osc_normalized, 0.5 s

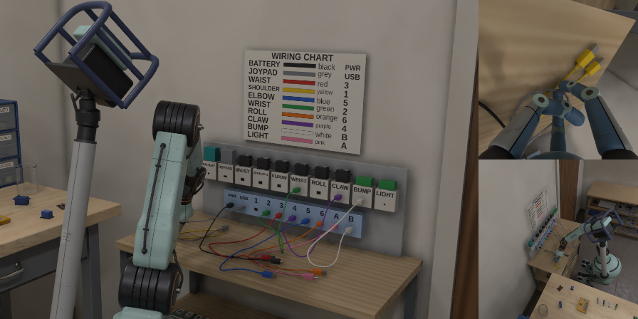R 414 283 25, 19 44 -88, 37 80 48, 16, tips 0 28 102, 9 4 147, -9 4 148. Base. Camera -942 -800 652, 83 51 -22, 53 -85 1

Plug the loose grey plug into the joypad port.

[0.014, 0.002, 0.050, 0.000, 0.000, -0.021, 0.82, 0.000, -0.004, -0.009, 0.000, 0.000, 0.000, 0.000, 0.000, 0.000, 0.000, 0.000, 0.000]
